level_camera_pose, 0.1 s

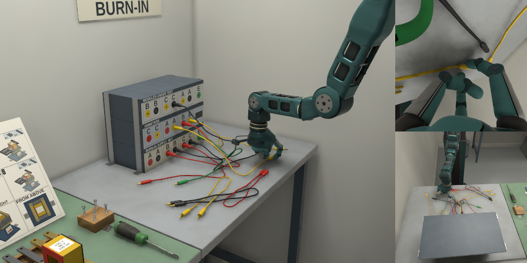R 260 577 1336, 39 81 44, 54 -59 60, 29, tips 0 30 106, 17 10 153, -17 10 152. Base. Camera 1441, 0 34 94, 100 1 0
R565644584539581544554441560029t500500500i500500500m500500500 B500500500

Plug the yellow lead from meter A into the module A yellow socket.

R565645584539581544554441560029m501500500
